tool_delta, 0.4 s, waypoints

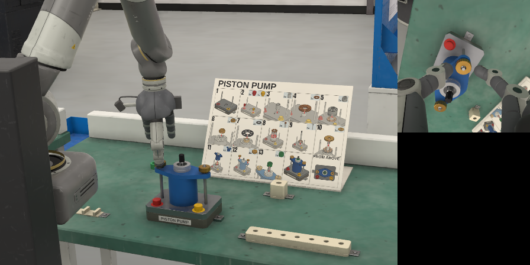R -126 582 1605, 1 100 0, -2 0 100, 35, tips 0 -30 176, 30 125 157, 0 28 178, -30 124 157. Base. Camera 745, -1 31 95, 100 4 0

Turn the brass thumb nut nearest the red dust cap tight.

R500501512500500500501t500499500i500499500m500500500r500500500
